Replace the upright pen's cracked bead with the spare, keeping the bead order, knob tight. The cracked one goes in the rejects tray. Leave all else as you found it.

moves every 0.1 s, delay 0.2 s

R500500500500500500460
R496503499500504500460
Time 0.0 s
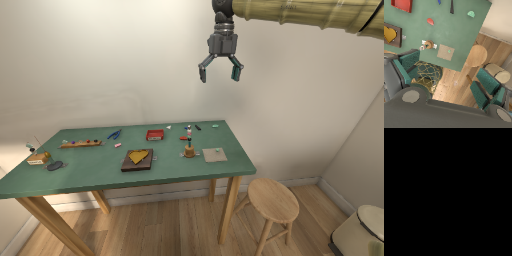C531 R524531393500600500599500514112e617497320

R491507497500511500460
R487510496500516500467
R486511495500517500500
R486512496500518500500
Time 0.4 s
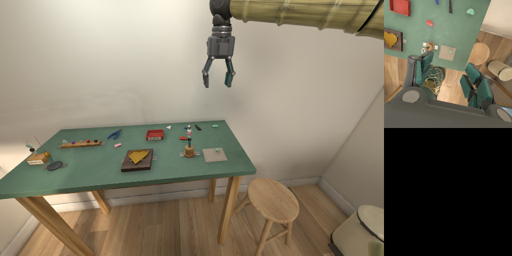C531 R521534392500600500600500500063e615495320

R486512496500518500500
R486512495500518500500
R486512495500518500500
R486512496500518500500
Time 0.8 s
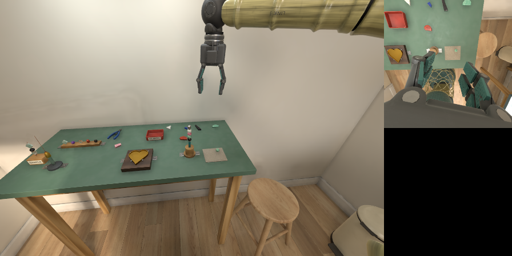C531 R515539390500600500596500473064e612492320

R486512496500517500500
R486511495500517500500
R487511495500518500500
R486511496500518500500e488490496
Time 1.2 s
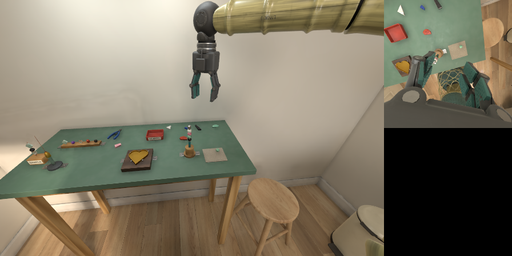C531 R509545388500600500586500448064e607489320

R486512496501517500500e488490496
R486512495501517500500e488491497
R487512496500518501500e488492498
R486512496500518501500
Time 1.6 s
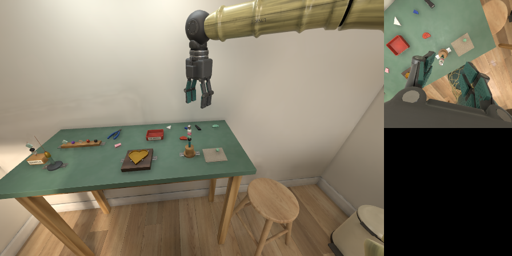C531 R503550387501600500569500427064e602485318

R486512496500518500500
R486512495500518500500
R486512495500517500500
R487512496500517500500
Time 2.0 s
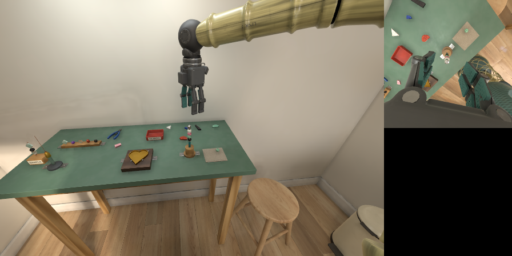C531 R497555385500600500546500411064e595481318

R486511496500518500500
R487511496500517500500
R488510496500515500500e484491496
R492507497500511500500
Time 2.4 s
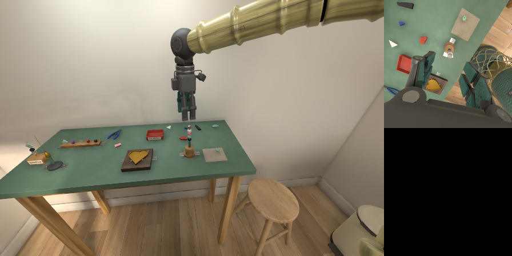C531 R491561383500600500522500402064e588478317

hold
R499501500
R500500500
hold
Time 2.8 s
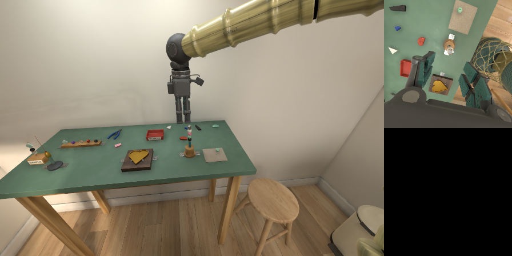C531 R489563383500600500512500401064e585476316

hold
hold
hold
hold
R506505501500500500465
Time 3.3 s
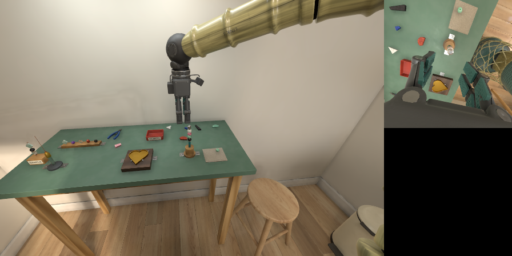C531 R489562383500600500512500401064e585476316

R513512502
R516517502
R513518502
R507517500
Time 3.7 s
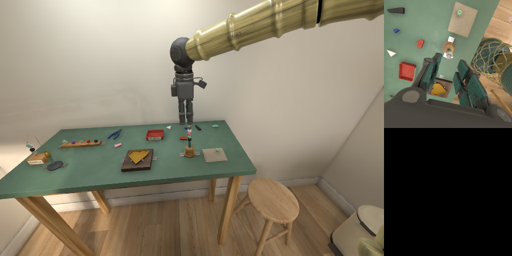C531 R493567383500600500512500401029e588478317

R502515500
R500509500
hold
hold
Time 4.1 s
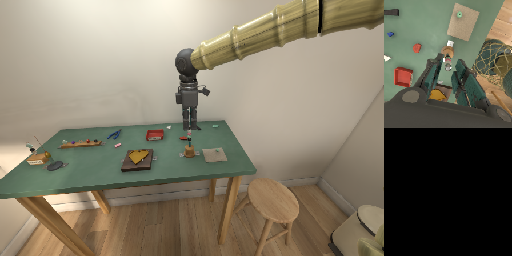C531 R495573383500600500512500401029e590480319

R500499499500500500478
hold
R500500500
hold
hold
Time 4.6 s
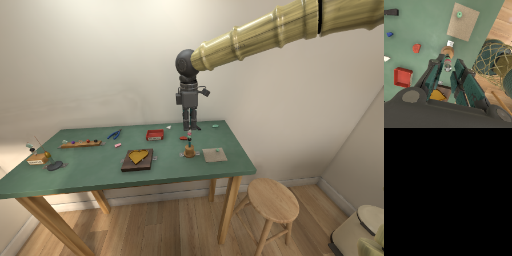C531 R495573383500600500512500401010e590480319

hold
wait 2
R499500500500481500500e507507506
R499500500500462500500
R500500500500454500500
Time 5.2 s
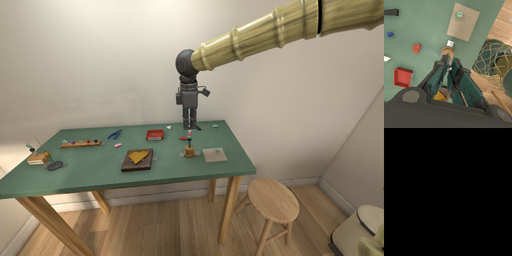C531 R495573384500600500523500403010e591481320

R500500500500453501500e518523516
R500500499500454501500
R499500499500454500500
R499500500499454500500
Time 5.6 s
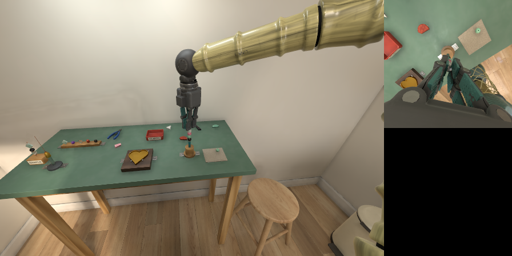C531 R495573383500600501580500439010e598490326

R499500500499454500500e510521514
R499501500500454500500
R499500499500457500500
R500500500500473500500
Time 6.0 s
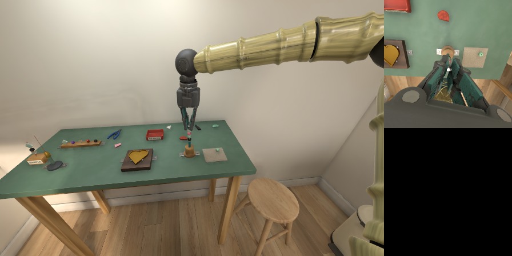C531 R495573384500600500600500504010e603499333

R500500500500490500500
hold
hold
R499500499500501500512
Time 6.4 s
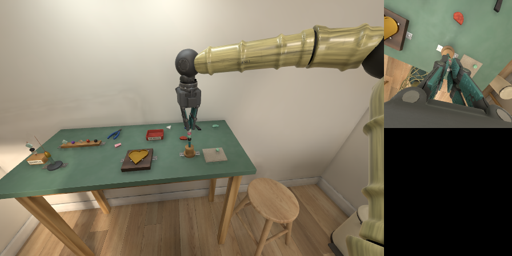C531 R495573384500600501596500529010e604503335

hold
hold
hold
R500500500499503500500
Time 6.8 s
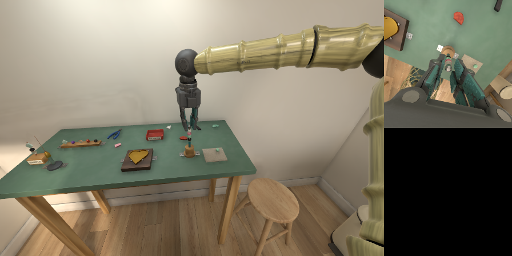C531 R495573383500600501596500528022e604503334

R500500500500522500500
R500500500500542500500e492480488
R500499499500551500500
R499499500500553500500
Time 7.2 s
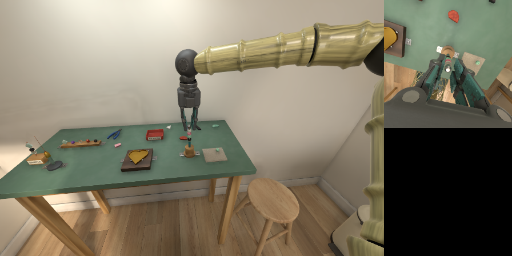C531 R495573383500600500600500496022e602499332

R500500500500554500500e486475483
R500499500500553500500
R500498499501553500500
R500499500500553500500e479474479
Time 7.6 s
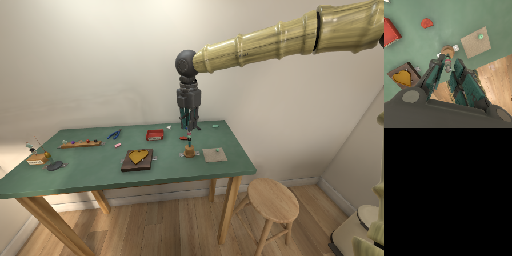C531 R495573383500600500567500426022e597488325

R500500500500554500500
R499499500500553499500
R500499500500553500500e473475478
R500500500500554500500
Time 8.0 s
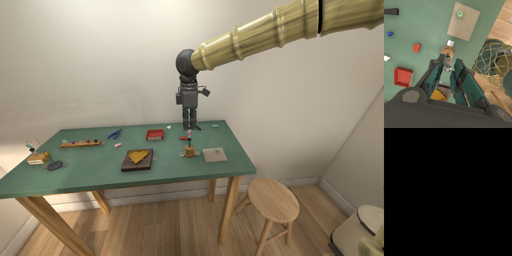C531 R495573384500600499493499400022e587477317

R500499499501553499500
R500499500501553499500e464477475
R500500500500553500500e461478474
R500500499500553500500
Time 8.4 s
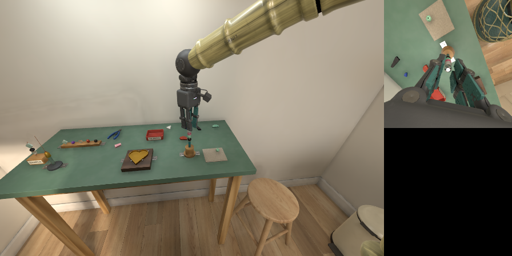C531 R495573384500600500423500436022e573467306

R500499500500552500500
R500499500501551500500e469489482
R500499500500551499500e483495491
R499499500500550500500e496499498
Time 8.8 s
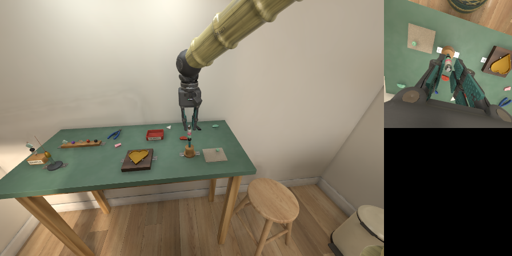C531 R495573384499600500400499510022e558460297

R500501500500550500500e500500500
R500500499500551500500e500500500
R499500500500551500500e500500500
R500500500500551500500e500500500
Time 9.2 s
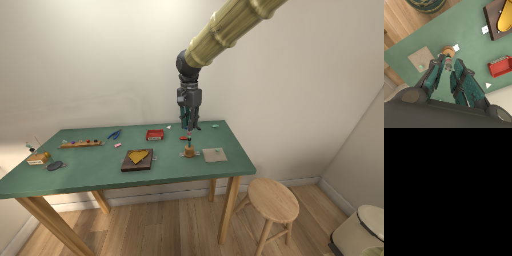C531 R495573383499600500435500576022e557460296

R500500500500537499500e500500500
R500499500500517499500
R499500500500504500500
R500500500500500500485
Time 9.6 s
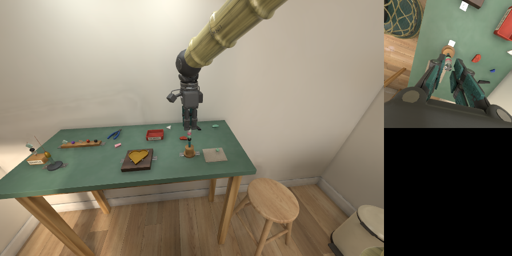C531 R495573384500600500482500598022e556460296

hold
hold
hold
hold
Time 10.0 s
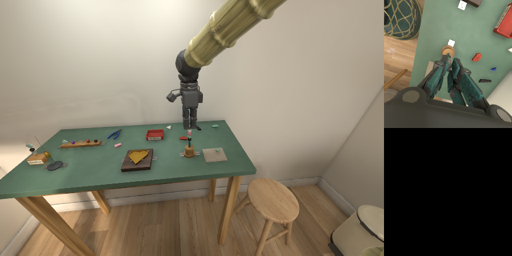C531 R495573384500600500482500598010e556460296

R499500499500486500500
R499500499500465500500
R500500500500451501500
R501500500499447501500
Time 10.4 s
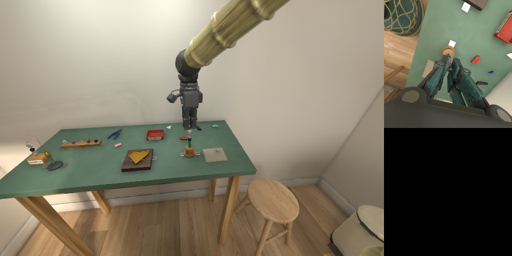C531 R495573383501600500459500591010e562462299

R500500500499446501500e540521526
R499500500500447500500
R499500500500447500500
R499500500499447500500
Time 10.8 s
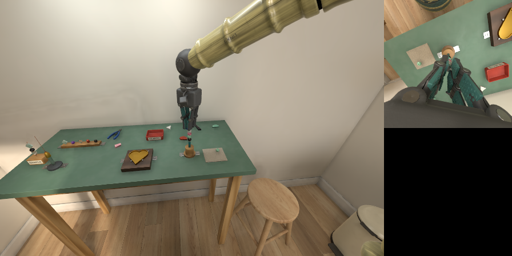C531 R495573383500600500406500533010e579470310

R500500500499447501500
R499500499499447501500
R499500499500447500500e522525520
R499501500500447500500
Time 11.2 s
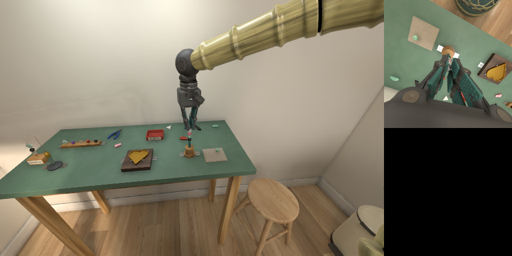C531 R495573384500600500410500456010e592482320

R499501500499446500500
R500501500499446500500
R500501499499447501500e514523515
R499500499500447500500
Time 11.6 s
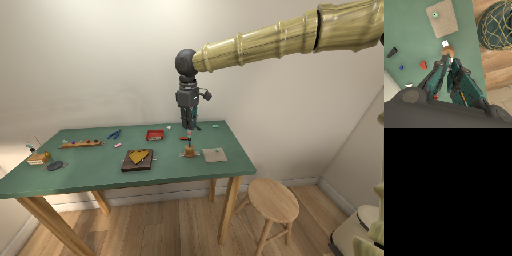C531 R495573384500600500470500405010e600493329

R499500499500446500500
R499500500499447500500
R500501500499447500500
R499500499500447500500
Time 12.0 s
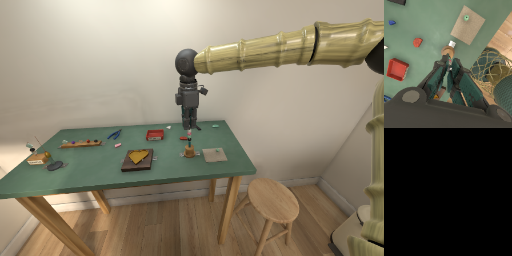C531 R495573384500600500548500412010e604503335

R499500499500447500500
R499500500500447500500
R499500500499447500500
R500500500499447500500
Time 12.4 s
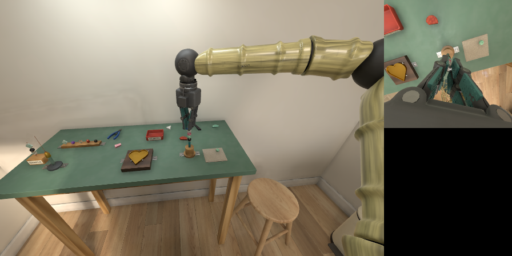C531 R495573384500600501596500473010e607512340

R500501500500460500500
R499500499500481500500
R499500499
hold
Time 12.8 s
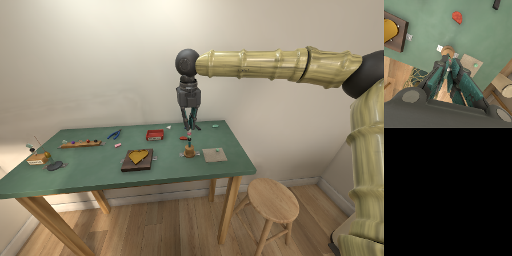C531 R495573384500600500596500528010e608518343

R499500499500501500512
hold
hold
hold
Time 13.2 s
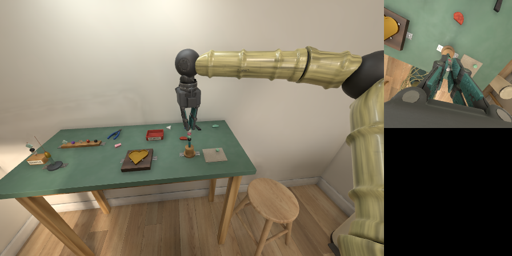C531 R495573383500600500596500528022e608518343

hold
R500500500500514500500
R500500500500535500500
R500499500500549500500
R500499500500553500500
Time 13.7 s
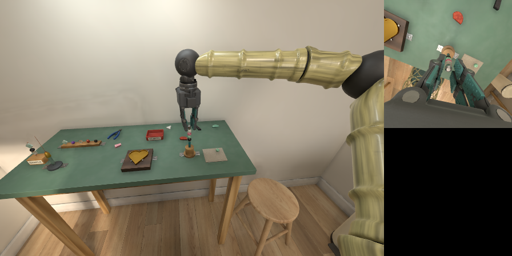C531 R495573383500600500599500513022e608515342

R499499500500553500500
R500500499500553500500
R500500500500554500500
R500499500500554500500
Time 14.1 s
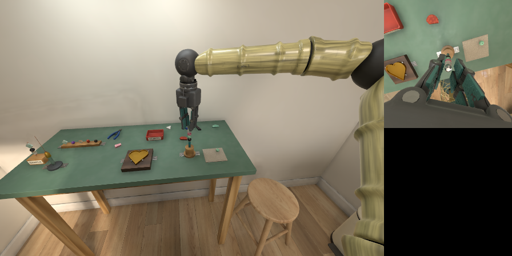C531 R495573384500600500579500439022e606507337

R500499500500553500500
R500500499501553500500
R500500499500553500500
R499499500500553500500
